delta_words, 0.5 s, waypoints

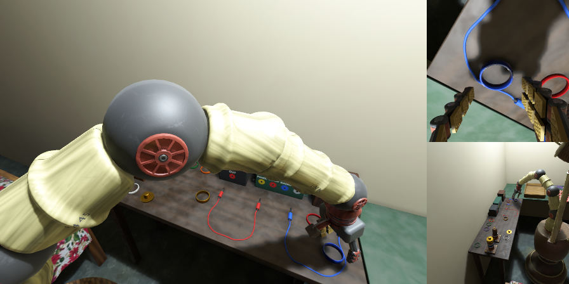R 369 574 329, 33 94 12, -32 0 95, 76. Camera 630, -1 53 85, 100 1 0

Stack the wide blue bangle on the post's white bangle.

R down 28 near 1 tipaway 0 close 20
